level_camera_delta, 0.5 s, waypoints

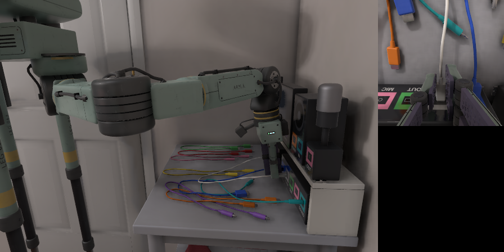R 219 298 607, 15 99 -2, 13 0 99, 12. Base. Camera 350, -1 26 97, 100 4 0

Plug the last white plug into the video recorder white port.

R502500500500500501488 B500500500
